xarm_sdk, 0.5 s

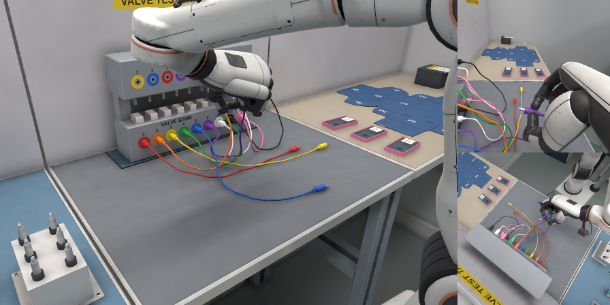R 562 51 1036, 43 -32 -85, -29 -94 20, 0, tips 25 51 154, 27 79 157, 9 64 89, -14 61 79, -31 59 72. Base. Camera -83 460 1312, 77 -45 -45, -50 -87 1
arm.set_servo_cartesian([561.8, 51.3, 1036.0, 166.5, -29.4, -10.3])
arm.set_gripper_position(0)
arm.move_thumb(24.7, 51.3, 154.0)
arm.move_index(26.6, 78.9, 156.5)
arm.move_middle(9.5, 63.9, 89.3)
arm.move_ring(-14.1, 60.8, 79.4)
arm.move_little(-31.1, 59.1, 72.0)
base.move(0.0, 0.0, 0.0)

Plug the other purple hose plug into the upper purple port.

arm.set_servo_cartesian([693.3, 90.3, 1062.6, 162.4, -24.2, 13.6])
arm.move_thumb(25.8, 60.1, 150.0)
arm.move_index(27.9, 70.4, 152.4)
arm.move_middle(9.5, 63.9, 89.2)
arm.move_ring(-14.2, 60.4, 79.6)
arm.move_little(-30.5, 59.1, 71.9)
base.move(0.1, 0.1, 0.0)
